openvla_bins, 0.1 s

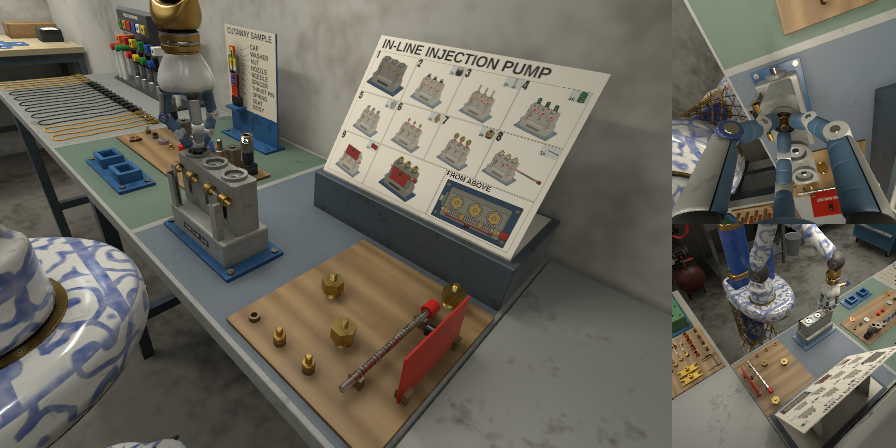R -254 -150 673, -6 84 54, 100 7 0, 16, tips 0 -16 147, 13 8 146, -14 8 146. Base. Camera 1237, 7 -84 -54

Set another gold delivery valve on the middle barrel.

130 124 123 128 128 128 28 128 128 128 128 128 128 128 128 128 128 128 128
